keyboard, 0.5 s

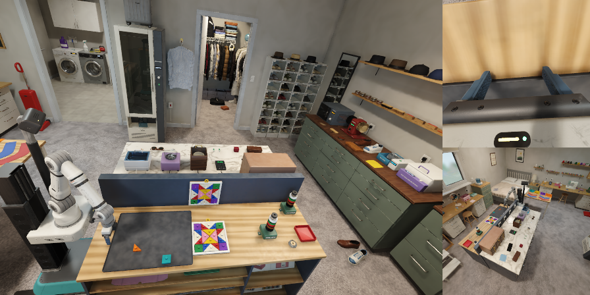R -548 1237 790, -2 100 0, -15 0 99, 90. Base. Camera 1255, 7 53 85, 99 -13 0

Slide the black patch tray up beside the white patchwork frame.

> d71 f1 w7 x1
